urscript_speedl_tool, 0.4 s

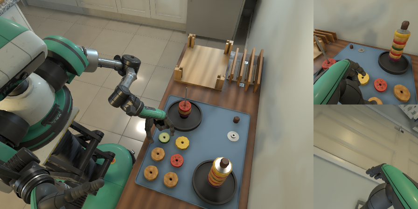R -127 394 48, 98 -17 -1, 1 11 -99, 96, tips 15 -12 123, 21 106 124, 4 106 125, -13 107 122, -28 104 102. L -23 734 370, 19 82 -54, -94 -1 -34, 43, tips 15 -6 124, 15 -86 125, 6 -43 74, -10 -40 66, -21 -39 60. Base. Camera 855, -5 82 58, 100 6 0

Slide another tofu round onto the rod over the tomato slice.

speedl(in_tool([0.000, 0.000, 0.000, 0.00, 0.00, 0.00]), a=5) # right
rq_move(0) # right
set_thumb([0.000, 0.000, 0.000]) # right
set_index([0.000, 0.000, 0.000]) # right
set_middle([0.000, 0.000, 0.000]) # right
set_ring([0.000, 0.000, 0.000]) # right
set_little([0.000, 0.000, 0.000]) # right
speedl(in_tool([-0.046, 0.060, 0.120, 0.00, 0.00, 0.00]), a=5) # left
rq_move(140) # left
set_thumb([0.000, 0.000, 0.000]) # left
set_index([0.000, 0.000, 0.000]) # left
set_middle([0.000, 0.000, 0.000]) # left
set_ring([0.000, 0.000, 0.000]) # left
set_little([0.000, 0.000, 0.000]) # left
set_base([0.000, 0.000, 0.000])
